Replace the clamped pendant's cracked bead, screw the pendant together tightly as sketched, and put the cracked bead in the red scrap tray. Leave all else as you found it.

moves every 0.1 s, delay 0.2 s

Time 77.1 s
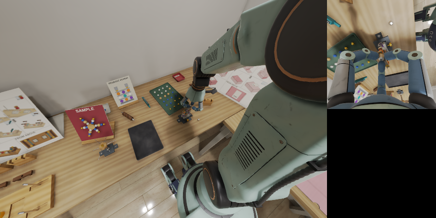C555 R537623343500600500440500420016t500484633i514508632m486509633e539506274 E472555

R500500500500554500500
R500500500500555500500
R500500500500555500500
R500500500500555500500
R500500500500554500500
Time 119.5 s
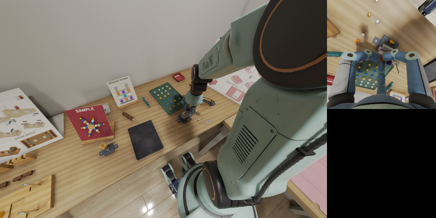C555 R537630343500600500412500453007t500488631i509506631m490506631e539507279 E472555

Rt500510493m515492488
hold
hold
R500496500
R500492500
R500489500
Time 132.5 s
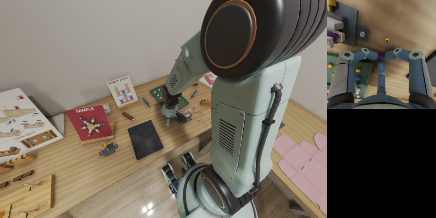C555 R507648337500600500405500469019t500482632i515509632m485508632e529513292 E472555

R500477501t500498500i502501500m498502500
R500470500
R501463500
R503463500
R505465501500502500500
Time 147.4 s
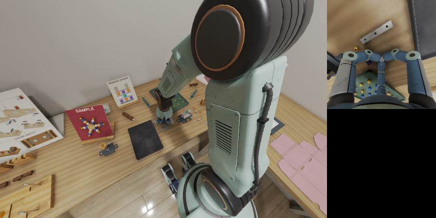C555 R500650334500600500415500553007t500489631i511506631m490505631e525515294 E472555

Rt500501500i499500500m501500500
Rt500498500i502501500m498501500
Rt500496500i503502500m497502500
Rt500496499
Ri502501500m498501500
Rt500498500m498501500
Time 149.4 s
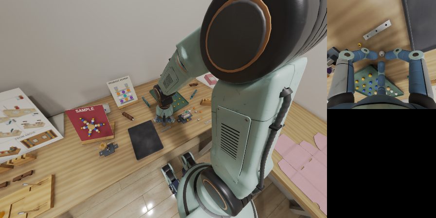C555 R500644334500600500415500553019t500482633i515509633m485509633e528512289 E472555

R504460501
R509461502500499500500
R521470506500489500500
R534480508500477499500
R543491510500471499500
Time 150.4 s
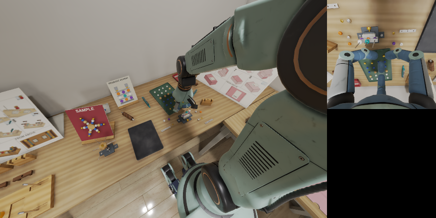C555 R523619340499600500400499502019t500482633i515509633m485509633e539505271 E472555

R521506505500476499500
R514511504500484499500
R507514502500491499500
R502515500
R500516499
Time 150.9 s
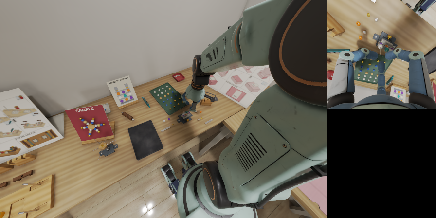C555 R537622343500600500411500454019t500482633i515509633m485509633e539506275 E472555

R499516500
R499516500
R500515500
R500512500
R500509500t500505500i496498500m504498500
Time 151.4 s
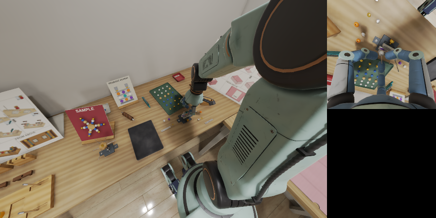C555 R537631343500600500412500453019t500482633i515509633m485509633e538508281 E472555

R500505500
Rt500505500i495498500m505498500
Rt500504500i495497500m505498500
Rt500499500i499500500m501500500
Rt500504497i494496495m507496495
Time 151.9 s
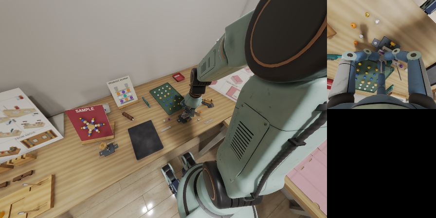C555 R537634343500600500412500453011t500487633i512507633m488507633e538508283 E472555

Rt500509493i487493489m513492489
Rt500513491i483490485m517490485
Ri484491487m515491487
Rt500511492
hold
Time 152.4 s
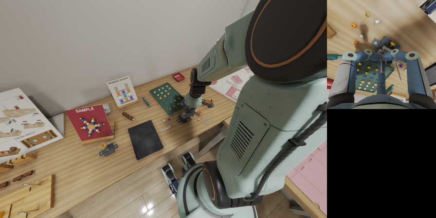C555 R537634343500600500412500453007t500489631i510505632m490506632e538508283 E472555

hold
R500495500
R500491500
R501488500
R500486500
R500486500
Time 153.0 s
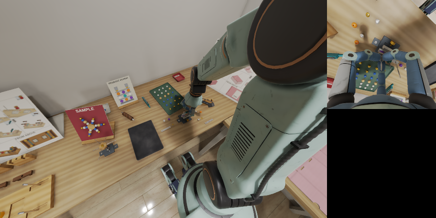C555 R537632343500600500412500453007t500489631i510506632m490506632e539508280 E472555

R500486500
R500486500
R500486500
R500486500
R501487500500501500500
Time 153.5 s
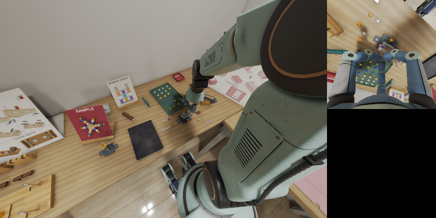C555 R537624343500600500412500453007t500489631i510506632m490506632e539506275 E472555

R507489500500505500500
R514491500500511500500
R522495501500518500500
R529498501500523500500
R537500502500524500500
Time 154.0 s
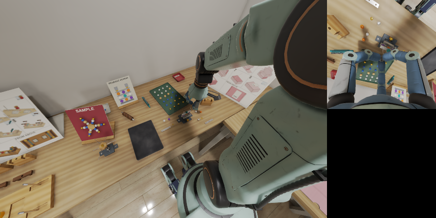C555 R542618343500600500407500464007t500489631i510506632m490506632e539505271 E472555

R542501502500524500500
R544503501500525500500
R541506501500524499500
R531517501500517499500
R520530501500509499500
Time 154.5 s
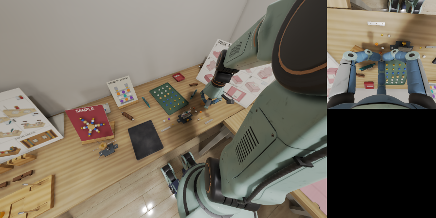C555 R563618344499600500400499508007t500489631i510506632m490506632e541506276 E472555

R509538500m514490487
R502539500
R500537500
R500532500
R500526500
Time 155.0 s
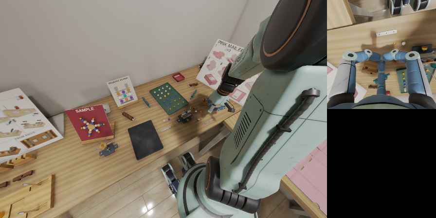C555 R570634344500600500402500520007t500489631i510505631m490506632e545510288 E472555

R500520499
R499515499
R499512500
R500510500
R500508500
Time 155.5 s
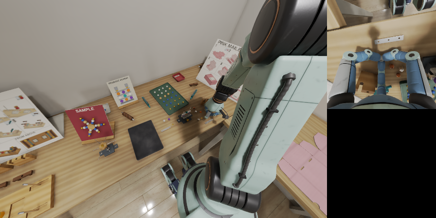C555 R570647344500600500402500520007t500489631i510505631m490506632e548514298 E472555

R500504500
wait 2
Rt500505496i492496494m508495494
Rt500500501i499500500m501500500
R500501500t500498500i502501500m498501500
Rt500496500i503502500m497502500
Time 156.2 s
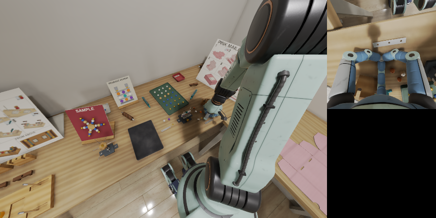C555 R570650344500600500402500520009t500488632i511506632m489506632e549515300 E472555

Ri503502500m497501500
Rm498501500
Rt500499500i502501500m498501500
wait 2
Rt500499500
Rt500499501i501501501m499501501
Rt500499501
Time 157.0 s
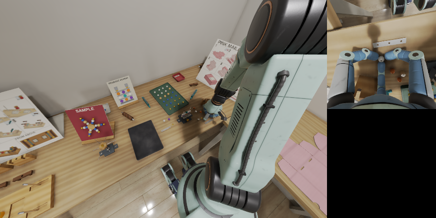C555 R570651344500600500402500520018t500483632i515509632m485508632e549515300 E472555

Rt500499501
R500498500
R500494500
R500490500
R500488500
R500485500
R500480501
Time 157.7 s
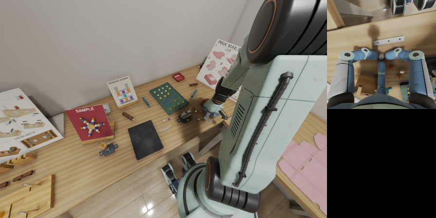C555 R570647344500600500402500520019t500482632i515509632m485509632e548514297 E472555

R500474500
R500467500
R499462500
R496460500
R486465498
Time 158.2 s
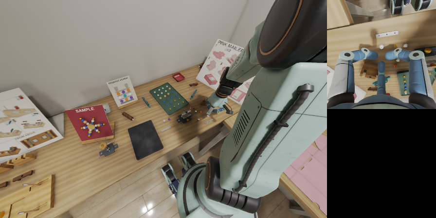C555 R570631344500600500402500520019t500482632i515509632m485509633e544509286 E472555

R472475497500498500500
R462485497500495500500
R455493496499494500500
R455499496499495501500
R458501496500495501500
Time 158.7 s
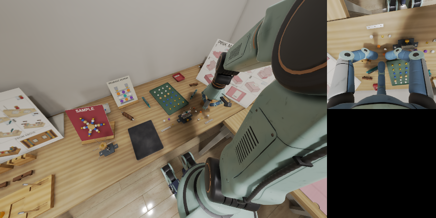C555 R554619343501600500401501515019t500482632i515509633m485509633e540506273 E472555

R462501496500494501500
R469500497500494501500
R476503498500496501500
R483508499500497501500
R490513499500498501500
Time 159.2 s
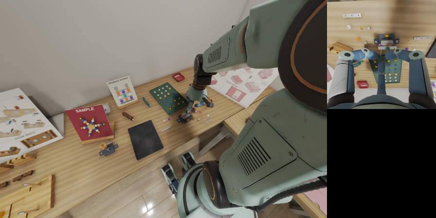C555 R535619341501600500400501505019t500482632i515509633m485509633e539505270 E472555

R496515500
R499516500
R500517500
R500516500
R500515500
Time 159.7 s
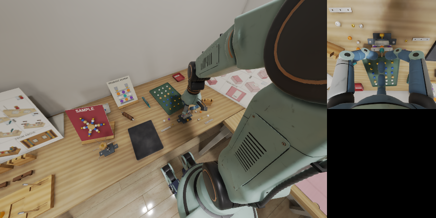C555 R533628340500600500400500504019t500482632i515509633m485509633e539506276 E472555

R500514500
R500511499
R500507499
R500503500
hold
